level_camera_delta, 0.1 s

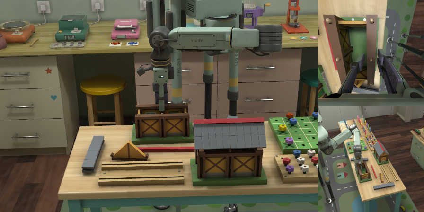R -14 721 1620, -1 100 1, -1 -1 100, 34. Base. Camera 831, -1 41 91, 100 3 0

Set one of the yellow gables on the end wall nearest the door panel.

R500489500 B500500500
